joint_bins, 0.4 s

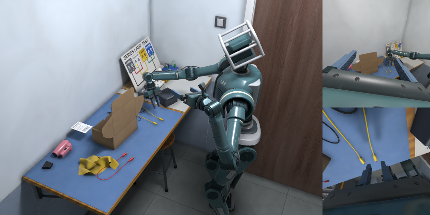R joints 60 23 -50 56 76 -106 64, 526 -176 89, -32 30 -90, -62 -78 -4, 28. L joints 13 64 53 120 -59 75 -22, 329 337 549, 68 -73 -7, -72 -65 -25, 110. Torso joints 443. Base. Camera 267 1760 1460, 10 -81 -58, -99 -12 0

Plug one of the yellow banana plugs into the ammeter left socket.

129 110 125 91 130 125 111 64 128 128 128 128 128 128 128 255 128 128 128 128
